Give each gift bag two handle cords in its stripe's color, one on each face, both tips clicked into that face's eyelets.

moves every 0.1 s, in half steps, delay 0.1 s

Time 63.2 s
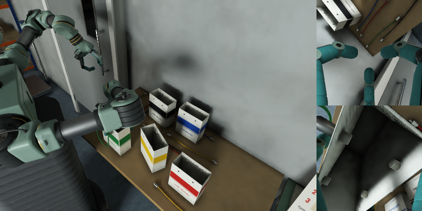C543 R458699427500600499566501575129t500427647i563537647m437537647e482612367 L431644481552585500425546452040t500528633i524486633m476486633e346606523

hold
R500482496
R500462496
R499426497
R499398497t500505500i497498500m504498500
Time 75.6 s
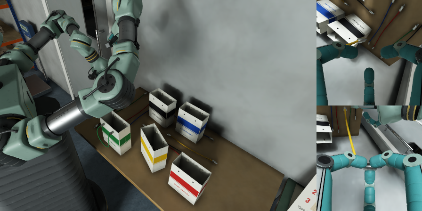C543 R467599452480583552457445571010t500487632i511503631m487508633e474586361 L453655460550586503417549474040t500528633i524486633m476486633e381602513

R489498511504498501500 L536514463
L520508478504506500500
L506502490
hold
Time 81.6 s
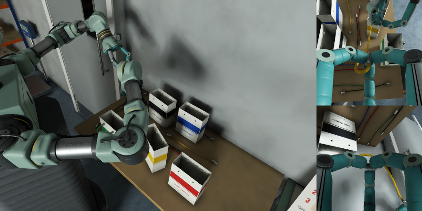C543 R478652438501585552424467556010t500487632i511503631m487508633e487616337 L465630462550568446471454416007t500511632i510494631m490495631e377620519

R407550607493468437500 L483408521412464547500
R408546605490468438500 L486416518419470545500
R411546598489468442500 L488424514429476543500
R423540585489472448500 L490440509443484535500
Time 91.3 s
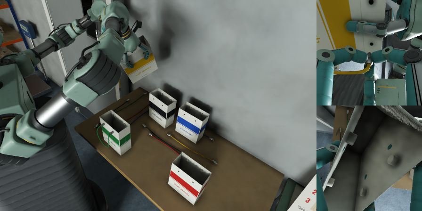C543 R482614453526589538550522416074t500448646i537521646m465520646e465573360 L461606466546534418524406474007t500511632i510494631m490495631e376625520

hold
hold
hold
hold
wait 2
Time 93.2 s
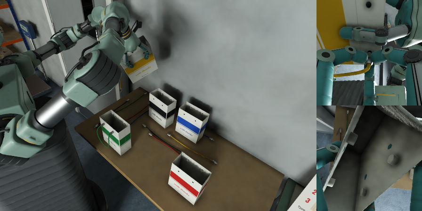C543 R482614453526589539550522416074t500448646i537520646m465520646e465573360 L465607461550528418521404480007t500511632i510494631m490495631e378629519

Rt500508500i493497499m506496499
hold
Rt500513499i488494497m511492497
Ri492493498
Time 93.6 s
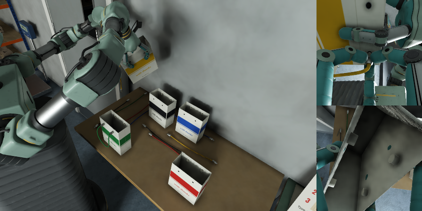C543 R482614453526588539550522416072t500449646i535521646m466522646e465573360 L465607460550528418521404480007t500511632i510494631m490495631e378629519

Rt500513499i494492498m508490497
hold
Ri497491499m504490498
R498498495500502500500 L501498492
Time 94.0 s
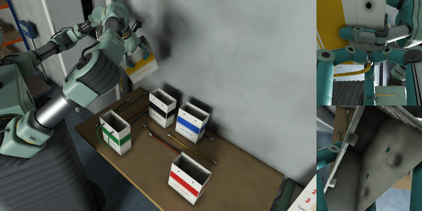C543 R482614453526588539550522416067t500450647i532521645m470521645e465573360 L465607460550528418521404480007t500511632i510494631m490495631e378629519

R498498495501504503500 L503500488
R496498494503508503500 L506502481
R497500492504510506500m503489498 L509502478
R495500491504510506500 L510504474
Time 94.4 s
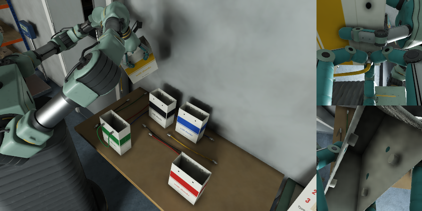C543 R482614453526589539548523415067t500450647i532520646m470521645e465573360 L465607459550528418521404480007t500511632i510494631m490495631e379629519

R494500493504510506500 L511504472
R491500496503510503500 L512506470
R490498498503510503500t500512499i496492499m501485498 L512506470
R489496500501508503500 L512506470
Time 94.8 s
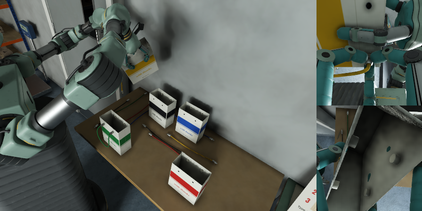C543 R483615451525588539543526414068t500452647i534521646m471524645e466573358 L467608457550528418521404480007t500511632i510494631m490495631e380630518

R488496502501506503500t500509499i491493498m505489498 L511506472
hold
hold
Rm503486498
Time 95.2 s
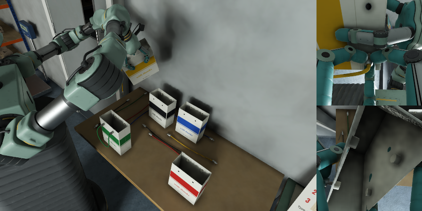C543 R483615451525588540540528413067t500454647i534523646m472527645e466574357 L468608455550528418521404480007t500511631i510494631m490495631e381630518

hold
hold
Ri494491499m502484498 Lt500484488m523512479
hold
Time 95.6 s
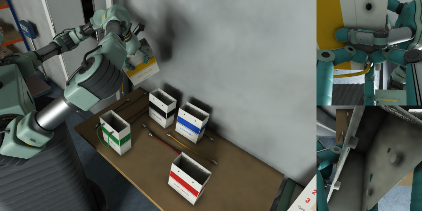C543 R483615451525588540540528413067t500454647i533523646m473528645e466574357 L468608455550528418521404480007t500511631i510494631m490495631e381630518

hold
hold
hold
L506502485
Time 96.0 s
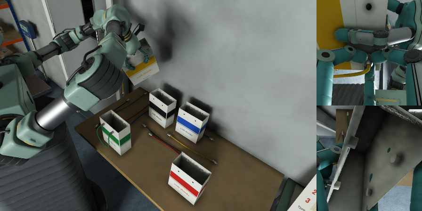C543 R483615451525588540540528413067t500454647i533523646m473528645e466574357 L468608455550528418521404480007t500511631i510494631m490495631e381630518

Rm501483498 L507502483
L507504481
hold
Ri493492498m503486498
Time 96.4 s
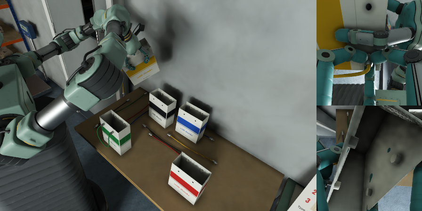C543 R483615451525588540540528413067t500454647i533523646m473528645e466574357 L468608454550528418521404480007t500510631i510494631m489495631e382630518

hold
L503502488
R489494506498500499500 L499500493
R489492506499498497500 L495498502
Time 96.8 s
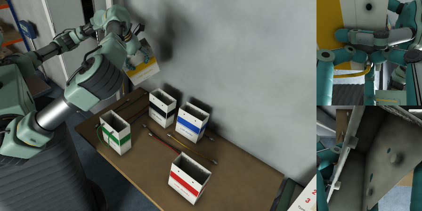C543 R483615451525588540540528413067t500454647i532523645m473528645e467574357 L468608454550528418521404480007t500510631i510494631m489495632e382630518

R491492507497498497500 L489494511
R491492505497498497500 L487492516
R495494502497498497500 L487492516
Ri497494499m504490498 L489494511
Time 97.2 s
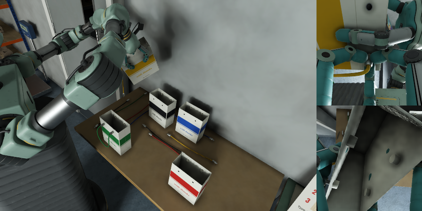C543 R482615452525588539542526413066t500452647i530522645m472525645e466573359 L467608456550528418521404480007t500510631i510494632m490495632e380630518

Ri499495500m505493498 L493494506
hold
R500498494500500500500i501494500m505495499
hold
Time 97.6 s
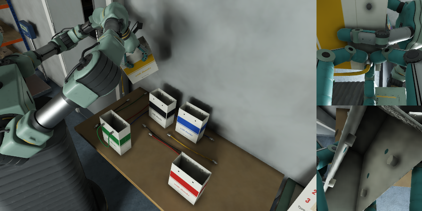C543 R482614453526588539543525413064t500450647i529521645m472522644e465573359 L466608458550528418521404480007t500510632i510494632m490495632e379630519

R500498496
Ri501494500m503496499
hold
Ri501493500 Lt500491494i487507490m513507490
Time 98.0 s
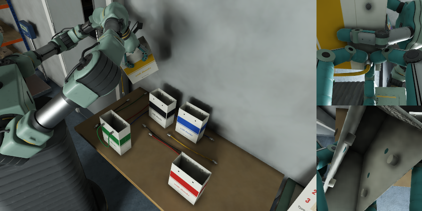C543 R482614453526588539543525413064t500450647i529520645m473522644e465573360 L466607458550528418521404480007t500510632i510494632m490495632e379630519

Lt500500499i499500500m501500500
Lt500502500i501499500m499499500
Ri501492499 Lt500503500i502499500m498498500
Lt500503499i503498499m497498499
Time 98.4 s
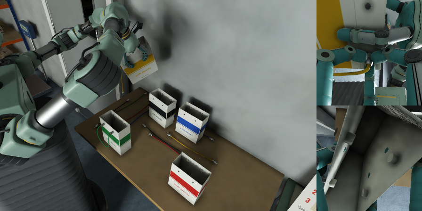C543 R482614453526589539543525413065t500450647i530520645m474523644e465573360 L466607458550528418521404480009t500512632i511494633m489494633e379630519

Lt500508500i507496500m493496500
R498498495500498500500m500495500 Lt500516502i513492500m487492500
Lt500516501i513492500m486492500
Lt500511501m490494500
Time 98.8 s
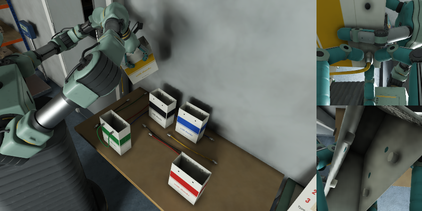C543 R482615452526589539543525413064t500450647i531519645m475523644e465573359 L466607459550528418521404480026t500521632i518490632m482490633e379630519

R499496497 Li505497500
Lt500501500
hold
L497498497
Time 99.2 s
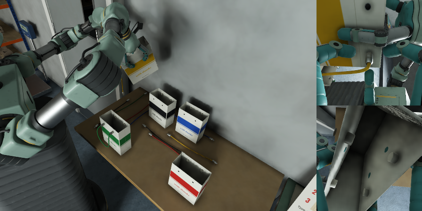C543 R482614452526589539544525414064t500450647i531519645m475523644e465573359 L466607458550528418521404480048t500532633i527484632m472484633e379630519

Rt500513498i499492499m499494500 L496498499
L493496508
L485494522501500503500
L478502534502496512500
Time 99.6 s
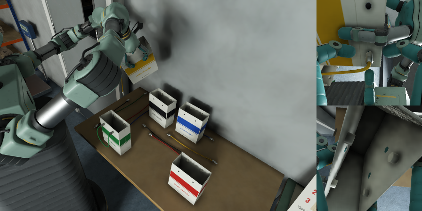C543 R482614453526589539544525414064t500451647i531519645m475523644e465573360 L466607459550528418521404480048t500532633i528484632m472484633e379630519

R497496497500498500500 L472522538504492523500
R499496497499496497500 L471550536505484541500
R500494500499494497500 L470580531507476557500
R502494501498492495500 L473602524509466568500
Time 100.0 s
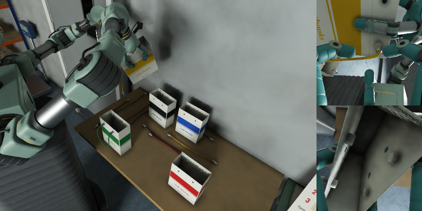C543 R482614453525589539545525414064t500451647i531519645m475523644e465573360 L462611466549535421533408479048t500532633i528484632m472484633e374628521

R502494501498492495500 L474616517510458573500
L479622509511452574500
R501496498499496497500 L483628500513448570500
R500496496 L489630489514444566500i499501500m501500500
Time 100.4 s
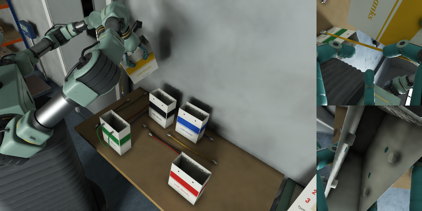C543 R482614453526589538549522416064t500451647i531519645m475523644e465573361 L457631470546559434571431488048t500532633i528484632m472484633e367626523

Rt500511499m499493500 L492628482517442561500t500495498i493504497m507504497
L496614479516446552500t500498500i497502500m503501500
L497592480514454540500t500496499i494503498m506503498
L497562486508466527500t500499501i501500502m500500502
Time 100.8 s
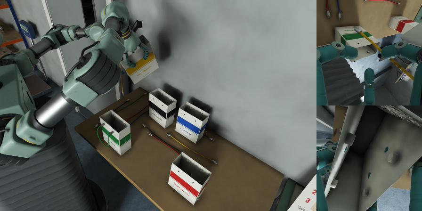C543 R483614453526589538550521416064t500451647i531519645m474523644e465573361 L456654469539580455592462511040t500529632i524486631m476486631e370625522

R497496497 L497536490505480515500m499500501
L498514495501490507500
hold
hold
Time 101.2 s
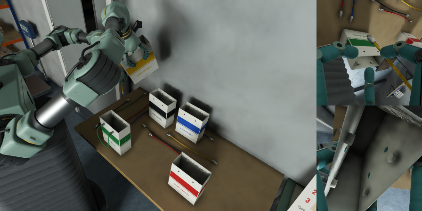C543 R483614453526589538550521416064t500450647i531518645m474522645e465572361 L455663468535586464593472524039t500528633i524487633m476486633e373625521

hold
hold
L500502494502500501500
L506510491
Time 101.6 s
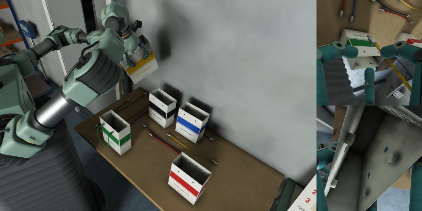C543 R482614453526589538550521416064t500450647i531518645m474522645e465572361 L455663468535586464593473524040t500528633i524487633m476486633e373625521

L512522486503500503500
L519532484t500496500i496502500m504502500
L523540479502502505500t500495500i495502500e536512486
L526542478502502505500i495502500m504502500
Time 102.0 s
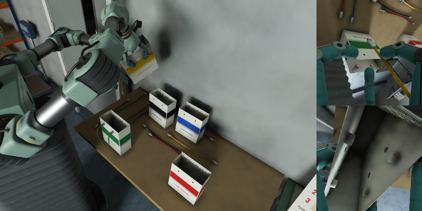C543 R482614453526589538550521416064t500450647i531518645m474522645e465572361 L458667466533587465594474524036t500526633i523487633m477487633e376626520

L523538479t500497500i495502500m504502500
L520534482503500503500t500497500i495503500m504502500
L513522488t500497500i495503500m504502500
L506510491t500497500i495503500m504502500
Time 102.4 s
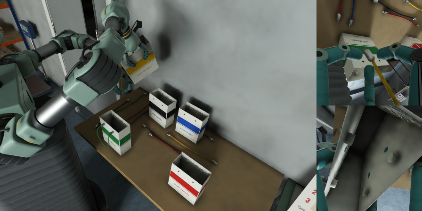C543 R483614453526589538550521416064t500450647i531518645m474522645e465572361 L462675463531589466594476523025t500521633i517490633m482490633e382628518

Lt500496500i495503500m504503500
Lt500496500i495503500m504503500
Lt500496500i495503500m504503500
Lt500495500i495503500m505502500
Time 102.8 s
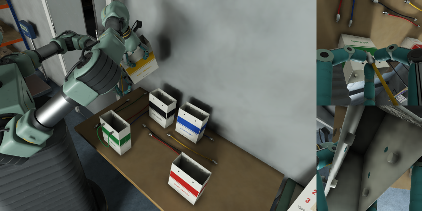C543 R482614453526589538550521416064t500450647i531518645m474522645e465572361 L462676463530589466594476523014t500517633i511493633m486493633e383629517

Rt500512498i500492499m498493500 Lt500495500i495503500m505502500
Lt500501499i495503499m500500499
Lt500494495i492505493m509506493
Lt500487490i484509484m517511484
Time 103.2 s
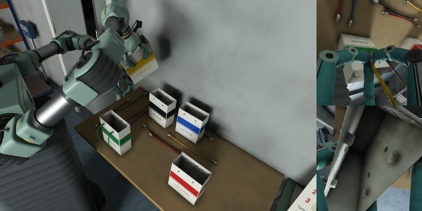C543 R483614453526589538550521416064t500450647i531518645m474522645e465572361 L462676463530589466594476523008t500515633i507496634m488493633e383629517

Lt500485490i485509484m518511484
Lt500487491i486508487m516511486
hold
Lt500486489i490505492m513513486
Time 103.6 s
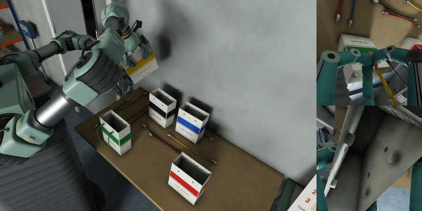C543 R482614453526589538550521416064t500450646i531518645m474522645e465572361 L462676463530589466594476523000t500512631i501500627m493493630e383629517

Lt500487492i488506491m515512487
Lt500498501i502498505m500503502
Lt500497502m501504502
Lt500495500m502504501
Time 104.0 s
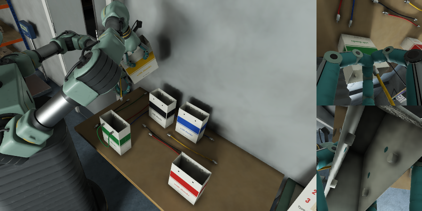C543 R482614453526589538550521416064t500450646i531518645m474522645e465572361 L462676463530589466594476523000t500512633i501500630m492493633e383629517

Lt500494499m505505499
L498498499t500493498
Lt500495497i498501499m505505496
Lm505505495
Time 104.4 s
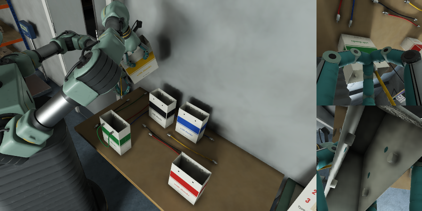C543 R482614453526589538550521416064t500450646i531518645m474522645e465572361 L462676463530589466594476523000t500509635i504498633m492494635e383629517

L499496497t500496496
L499498497
hold
hold
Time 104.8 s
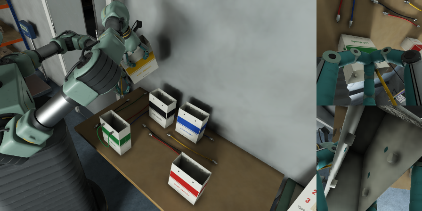C543 R482614453526589538550521416064t500450646i531518645m474522645e465572361 L462676463530589466594476523000t500509634i504498632m492495634e383629517

Lm504503497
hold
Li498502498
L497496497
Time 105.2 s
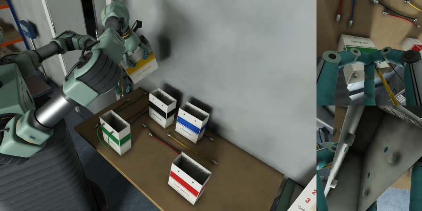C543 R482614453526589538550521416064t500450646i531518645m474522645e465572361 L463676463530589466594476523000t500509634i504498632m492496634e383629517

Lt500497497
Li499501498m503502497
Lt500504498i506497500m496498498
Lt500516500i518490501m485492499
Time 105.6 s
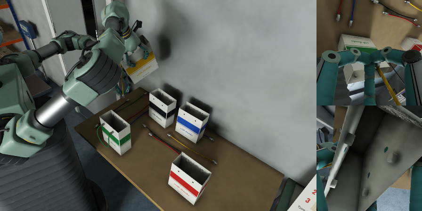C543 R482614453526589538550521416064t500450646i531518645m474522645e465572361 L462676463530589466594476523000t500510634i505498632m492496633e383629517

Lt500522499i524487501m480488500
Lt500518500i519489501m483490501
Lm490494500
Li504497500
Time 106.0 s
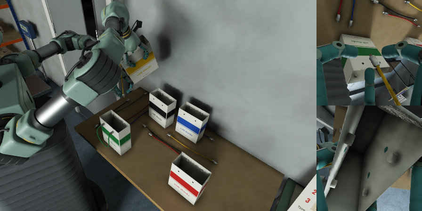C543 R482614453526589538550521416064t500450646i531518645m474522645e465572361 L462676463530589466594476523045t500531633i526486633m474486633e383629517

Lm499499500
hold
Lt500499500i499500500m501500500
hold
